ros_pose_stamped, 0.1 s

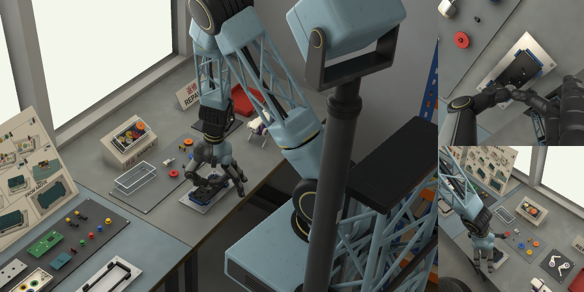R 510 -71 845, 4 6 -100, -68 -73 -7, 0, tips 0 -14 158, 30 109 170, 0 9 160, -30 96 176. Camera -541 1043 2237, 52 -57 -63, -73 -68 1
pose: {position: {x: 0.5097, y: -0.0714, z: 0.8454}, orientation: {x: -0.930, y: 0.366, z: -0.006, w: 0.035}}
gripper: {position: 0.0000}
thumb: {thumb_x: 0.0000, thumb_y: -0.0140, thumb_z: 0.1578}
index: {index_x: 0.0303, index_y: 0.1087, index_z: 0.1698}
middle: {middle_x: 0.0000, middle_y: 0.0092, middle_z: 0.1601}
ring: {ring_x: -0.0303, ring_y: 0.0958, ring_z: 0.1758}

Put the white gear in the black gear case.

pose: {position: {x: 0.5104, y: -0.0701, z: 0.8422}, orientation: {x: -0.930, y: 0.366, z: -0.007, w: 0.037}}
thumb: {thumb_x: 0.0000, thumb_y: -0.0091, thumb_z: 0.1553}
index: {index_x: 0.0303, index_y: 0.1092, index_z: 0.1699}
middle: {middle_x: 0.0000, middle_y: 0.0004, middle_z: 0.1550}
ring: {ring_x: -0.0303, ring_y: 0.0955, ring_z: 0.1759}
